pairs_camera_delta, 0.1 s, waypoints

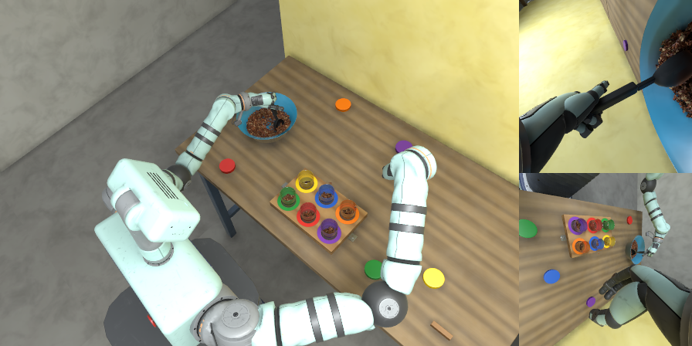R 373 13 1088, 69 17 70, -68 -17 71, 26, tips 13 20 104, 17 59 105, 4 59 105. L 54 -282 1535, 50 -44 75, -85 -7 53, 0, tips 55 -80 67, 19 -34 51, 4 -35 46. Base. Camera 1292, -13 -54 -83

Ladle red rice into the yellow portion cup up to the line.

R: position x=+0 y=+0 z=+0 rotation rx=+0.4 ry=-0.1 rz=+0.2 grip=-1 thumb thumb_x=+0 thumb_y=+0 thumb_z=+0 middle middle_x=+0 middle_y=+0 middle_z=+0 | L: position x=-4 y=-18 z=-29 rotation rx=+0.9 ry=-1.0 rz=+0.4 thumb thumb_x=-1 thumb_y=+0 thumb_z=+1 index index_x=+1 index_y=-2 index_z=-3 middle middle_x=+0 middle_y=-4 middle_z=-1 | base forward=+0 left=+0 turn_left=+0.0
